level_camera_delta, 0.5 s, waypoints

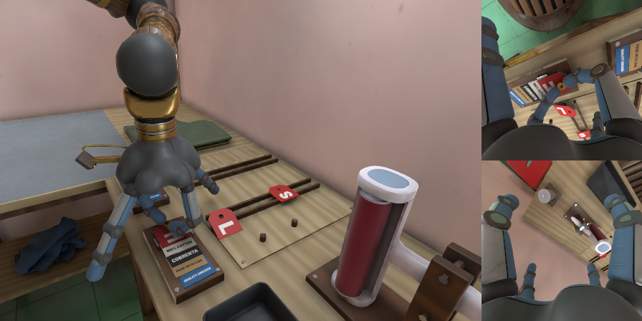R 311 49 141, 0 100 0, -48 0 87, 195, tips 0 -110 179, 109 0 179, 0 109 179, -109 0 179. L -124 340 393, 0 100 1, -83 -1 56, 15, tips 0 17 163, 137 0 165, 0 -18 163, -136 0 166. Camera 365, 1 45 89, 100 -3 0

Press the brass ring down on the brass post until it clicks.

R500500500500500500500 L500500500500500500511t500506500i508500493m500495500r493500494
